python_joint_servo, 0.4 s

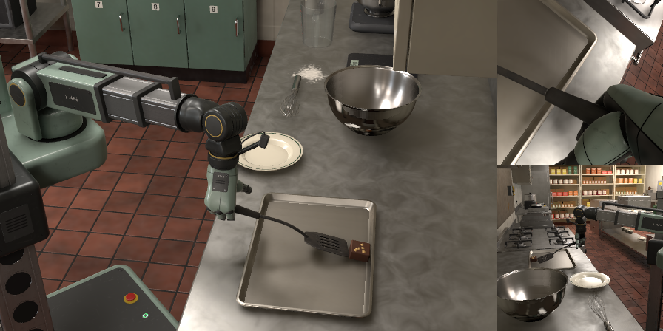R joints 73 98 94 89 -10 -96 61, 219 -556 69, 30 36 -88, -65 -60 -47, 35, tips 46 -14 120, 19 32 90, 7 40 66, -10 38 57. Torso joints 614. Camera -498 -1685 1073, 47 69 -55, 82 -58 -2
arm.servo_j([1.272, 1.704, 0.094, 0.089, -0.168, -1.679, 1.070])
arm.gripper.move(0.035)
arm.move_thumb(0.046, -0.014, 0.120)
arm.move_index(0.019, 0.032, 0.090)
arm.move_middle(0.007, 0.040, 0.066)
arm.move_ring(-0.010, 0.038, 0.057)
torso.move(0.614)

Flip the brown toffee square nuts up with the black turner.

arm.servo_j([1.231, 1.701, 0.087, 0.082, -0.252, -1.621, 1.110])
arm.gripper.move(0.036)
arm.move_index(0.019, 0.030, 0.089)
arm.move_middle(0.007, 0.044, 0.064)
arm.move_ring(-0.010, 0.038, 0.056)
